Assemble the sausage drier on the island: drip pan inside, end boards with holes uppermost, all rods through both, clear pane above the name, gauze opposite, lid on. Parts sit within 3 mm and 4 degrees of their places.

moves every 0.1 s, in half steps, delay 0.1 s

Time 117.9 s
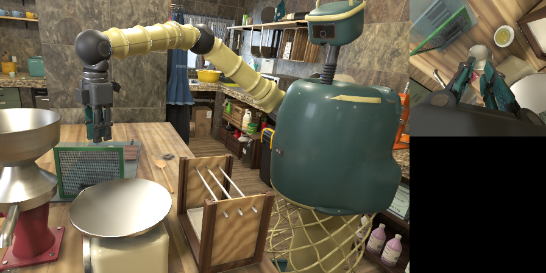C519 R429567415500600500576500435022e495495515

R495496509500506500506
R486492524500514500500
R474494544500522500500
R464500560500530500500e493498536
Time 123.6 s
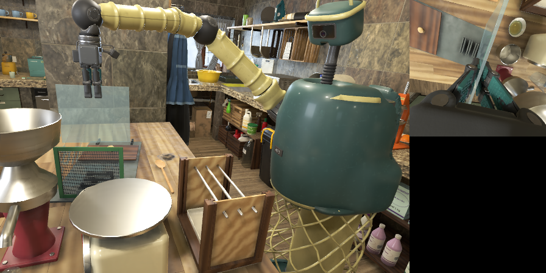C519 R412543452501600500525500403005e499484535

R588452472500466500500
R596466469500466500500e530466522
R597482468502464499500e523474522
R596492469500462497500e521478519
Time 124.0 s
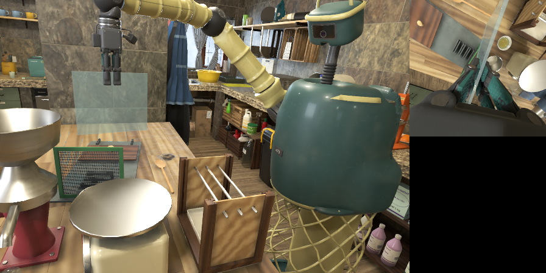C519 R431532445500600500548500412005e507476539

R596498466499464498500e519482518
R597500468499464498500e518484513
R597498468499462498500e516484510
R597498468502464499500e513486507
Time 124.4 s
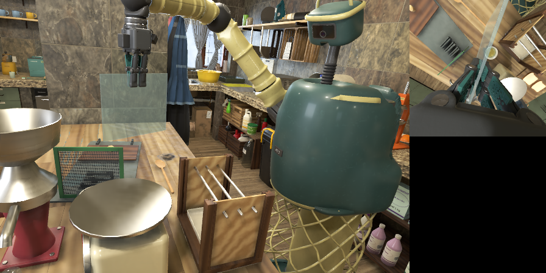C519 R452531438500600500571500429005e512471543

R597500468502464499500
R596500466499464498500
R596498466499464498500
R597498468500464497500e508496494
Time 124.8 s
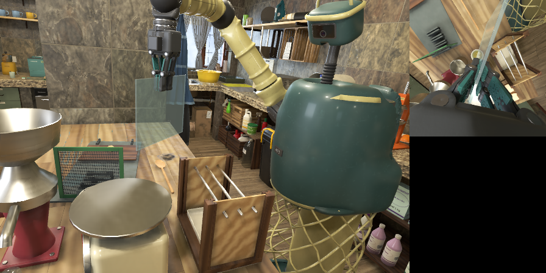C519 R473531431500600501588500452005e516467543

R597500468500462497500e504498492
R595502467499462498500e506496488
R596500466500464500500e507494484
R599500467500464500500e506494479
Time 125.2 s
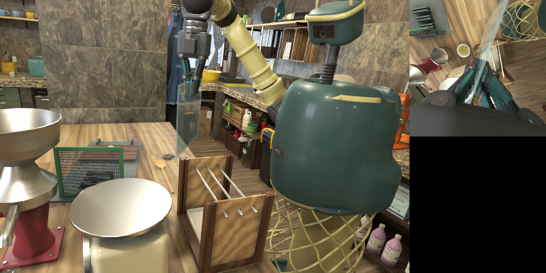C519 R494531423500600500598500478005e518466542

R597500468500464497500e507494477
R596500469500464497500e506496472
R595500467499464498500e506498469
R593500466500464500500e506498467
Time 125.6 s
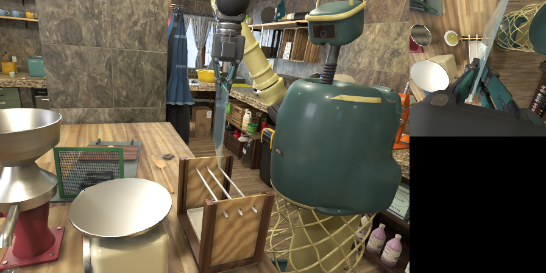C519 R516531416500600501600500506005e520464536

R580508472500470500500
R563520480499476498500
R538530487500484497500
R516536495
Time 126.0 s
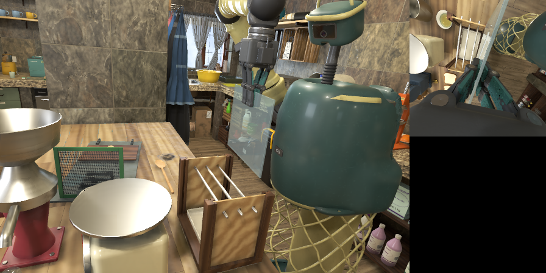C519 R533533410500600500596500529005e521464530

R506526498500498500500
hold
hold
hold
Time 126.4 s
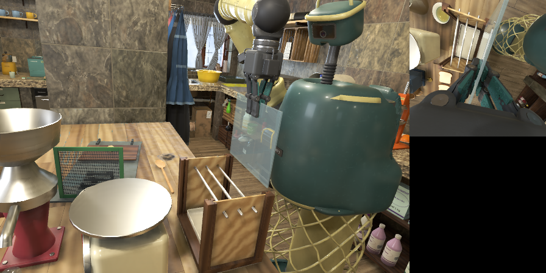C519 R536539409500600500595500533005e521464527

hold
hold
R500498500
hold
hold
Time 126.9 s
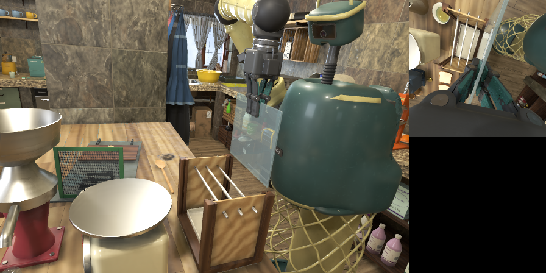C519 R536538409500600500595500533005e521464528

R500508500
R501516502
R501516502
R501510502e490508500
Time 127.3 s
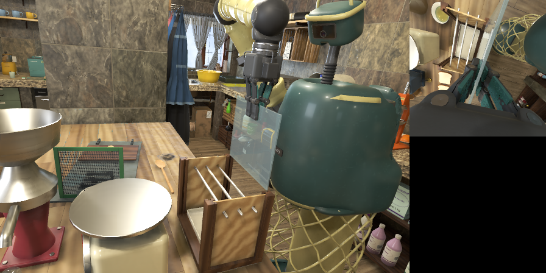C519 R536541409500600500595500533005e520465527

R500510500e490508500
R500510500
R500506500
hold
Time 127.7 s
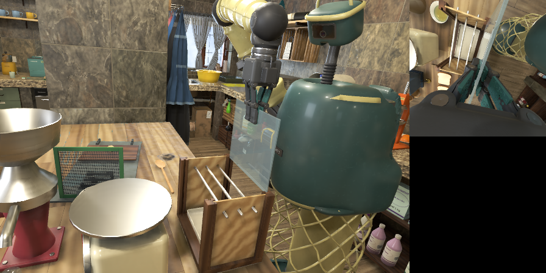C519 R536544410500600500595499532005e519466527

hold
R501530502
R501564502
R500582500e479520484
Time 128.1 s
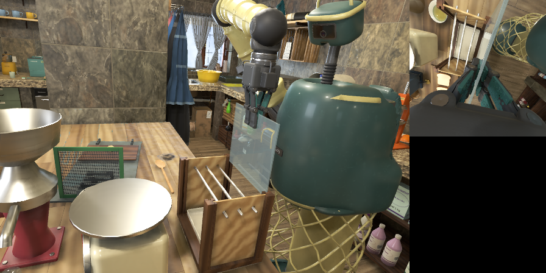C519 R536549410500600500595500533005e518466527

R500586500
R498586501
R500586503e481522477
R501586502e480524475
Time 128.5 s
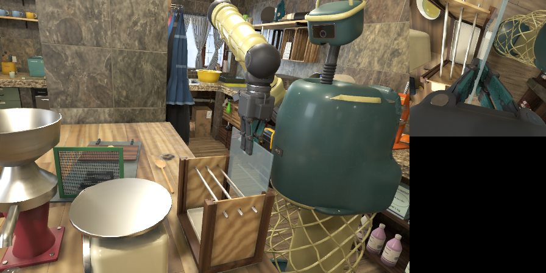C519 R536568410501600500595499533005e514471522

R500586503e485522471
R500576503
R500560503
R500544503
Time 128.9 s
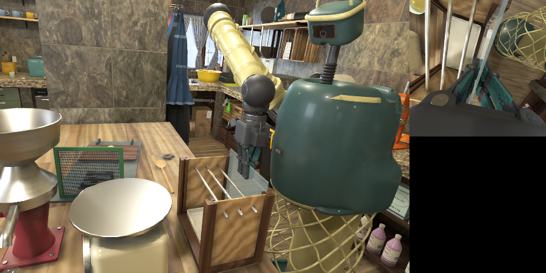C519 R536586410500600500595500533005e510476516

R500530503
R500514503
hold
hold
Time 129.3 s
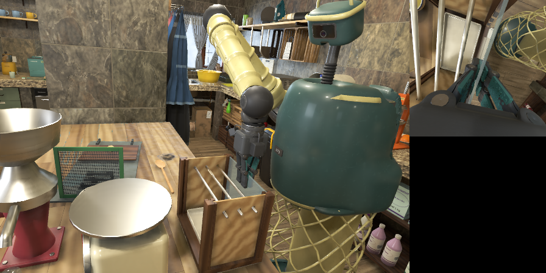C519 R536592410500600500595500533005e510477513

R500502503500500500516
hold
hold
hold
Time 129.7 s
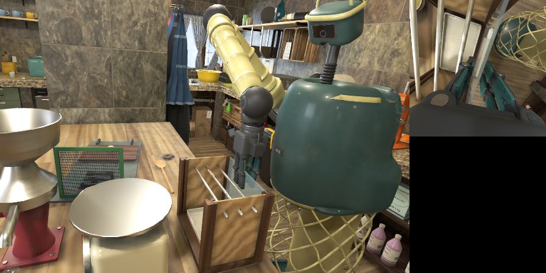C519 R536592410500600500595500533022e510477513

R500478500e498500510
R500442500e504490525
R496418498e511480530
R489416496e510482528
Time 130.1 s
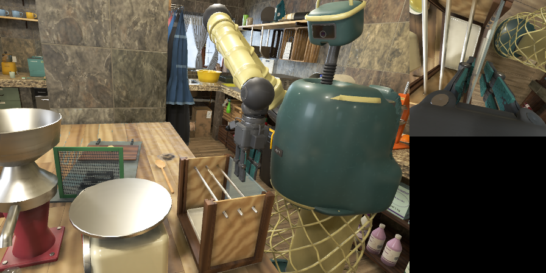C519 R536584410500600500595500533022e510476516

R470436488
R443460477
R421482469e480522491
R410494465e473532483
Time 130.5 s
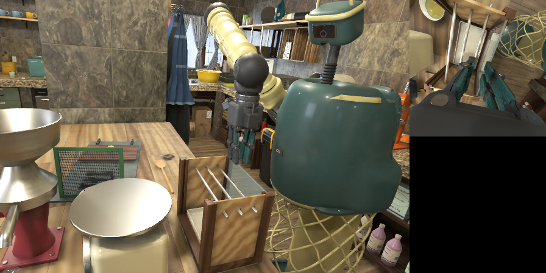C519 R526571407500600500595500533022e511474520

R414506467e477532480
R432514473e481528479
R458532483e482524481
R481556492e485522481
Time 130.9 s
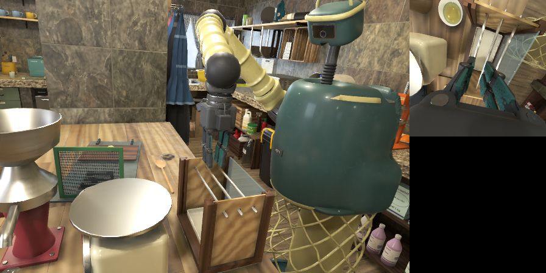C519 R509573401501600500595499533022e505481517

R493572498e485524481
R499572498e486524483
R502562499e489520483
R501548502e492516486
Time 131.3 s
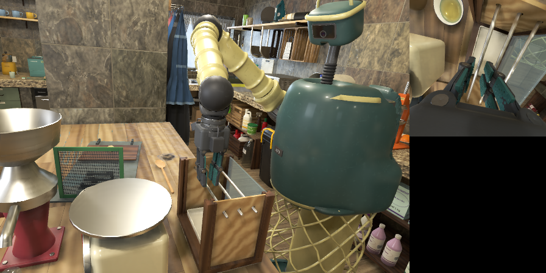C519 R508588400501600500595499533022e501487513

R501530502
hold
R500502500
hold
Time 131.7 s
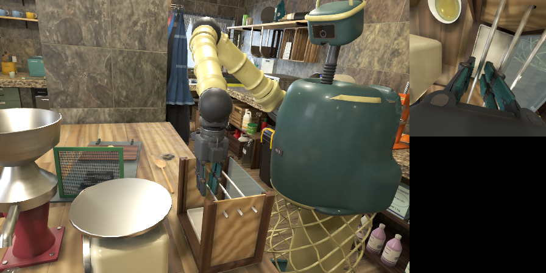C519 R508594400500600500595500533022e500489511

hold
R500500500500500500478
hold
hold
hold
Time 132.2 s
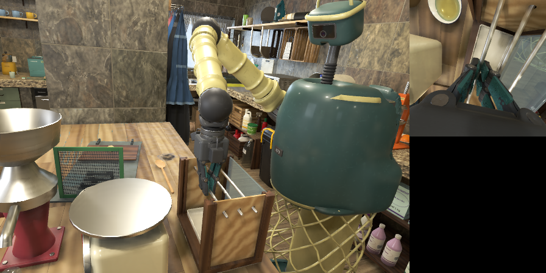C519 R508594400500600500595500533007e500489511

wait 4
R500498503
R499498506
hold
hold
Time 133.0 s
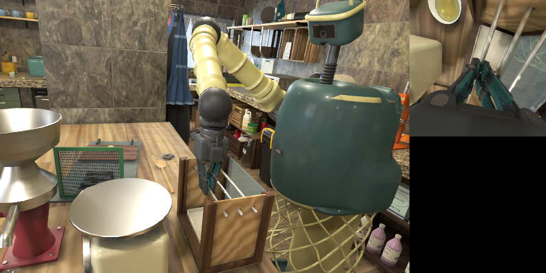C519 R508594401500600500595500533007e500489512

hold
hold
R500500500
R500500500500500500515
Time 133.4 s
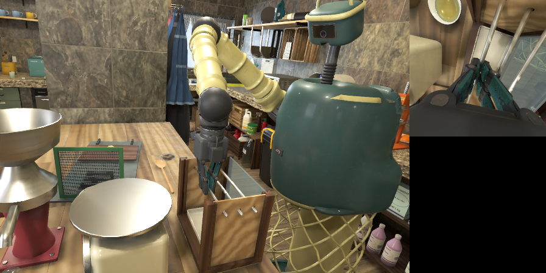C519 R508594401500600500595500533007e500489512

R500500500
hold
hold
R500480500
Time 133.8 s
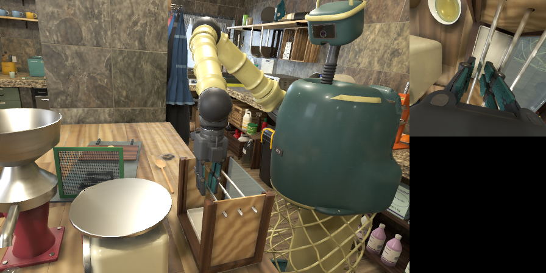C519 R508594401500600500595500533022e500489512

R500442500
R497412503500504500500e516472523
R488398507500508500500e517472530
R467408514502516499500e515472531
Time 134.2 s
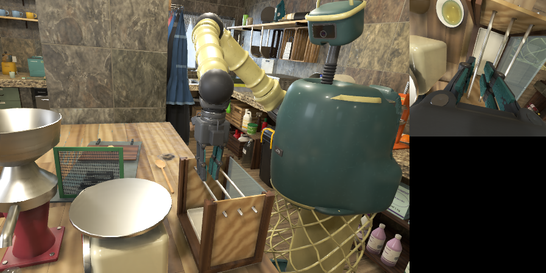C519 R507580401500600500595500531022e502485515

R449428520502524499500e512476531
R436458526500532500500e505486529
R426480529500536500500e500494528
R423492532500538500500e498498522
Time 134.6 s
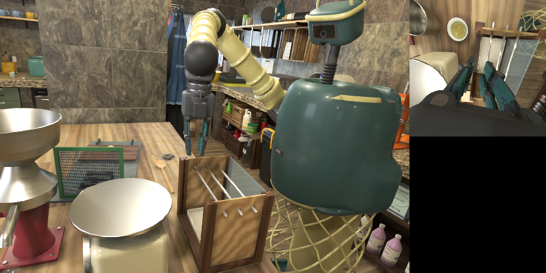C519 R495566406501600500599499511022e505480522

R423498532501538502500e496500521
R424500530501538502500
R424500530500538500500
R424500530500536500500
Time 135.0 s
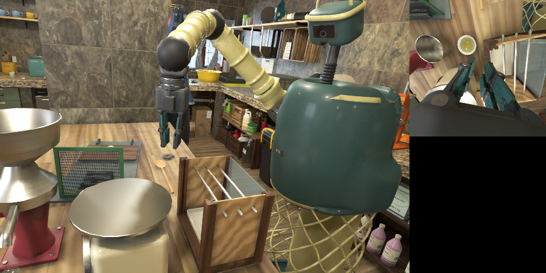C519 R478566413501600500598499481022e504480527

R424500530501536502500e494504512
R424500530501538502500e493506511
R423500532501538502500e495506509
R424500530501538502500e495506507
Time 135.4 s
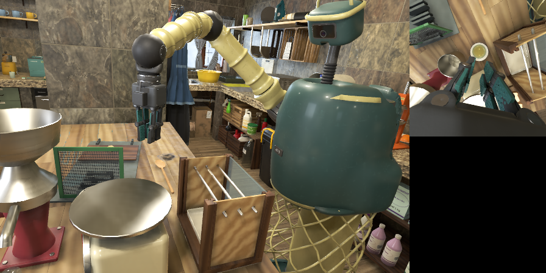C519 R461566421501600501589499454022e503481530

R424498530500538500500
R424498530500538500500
R425500532500538503500
R425500532500536503500e492512499
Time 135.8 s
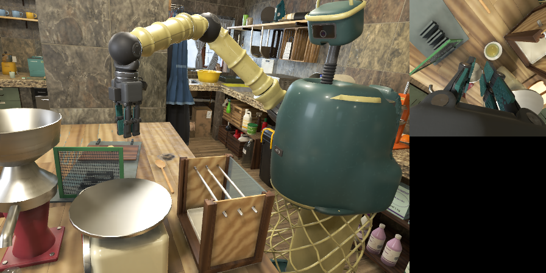C519 R444566428502600500572499430022e501483531

R424498530501536502500e487518497
R424500530501538502500
R424500530501538502500
R426498529500538500500
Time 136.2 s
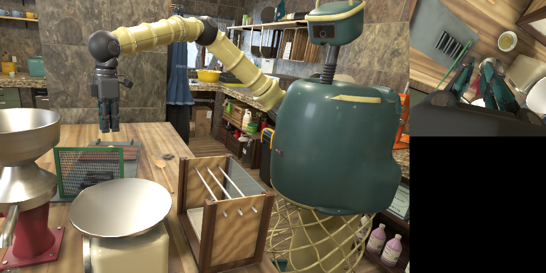C519 R427566435501600501549500413022e498486530

R426498529498538501500
R430506528500534503500e482526491
R442514524501528502500
R460524517501520502500
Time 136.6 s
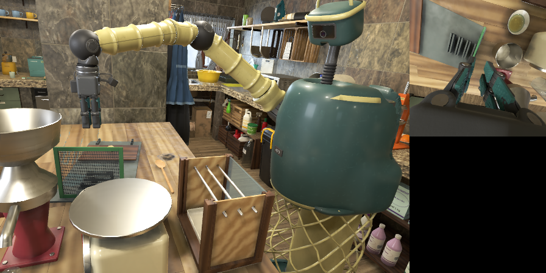C519 R411567441501600500524500403022e495491527

R478536508501510502500
R491534502501504502500
R498518501
hold
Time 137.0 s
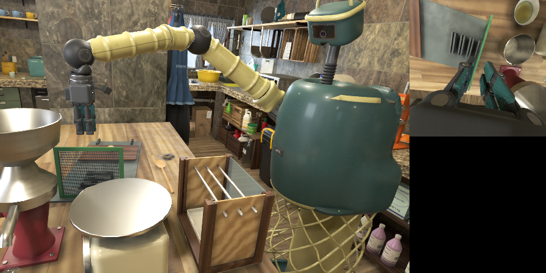C519 R407574443501600501516501401022e492496525

hold
hold
hold
hold
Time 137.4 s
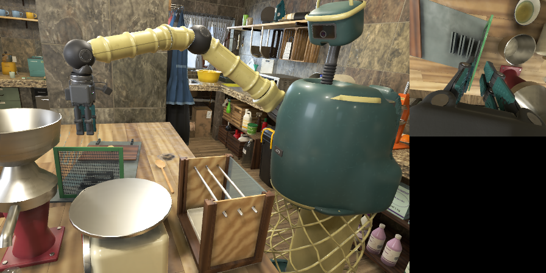C519 R407573443501600501516501401022e492496526

hold
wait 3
R503536500498500501506
R504570499
R503586500e482526507
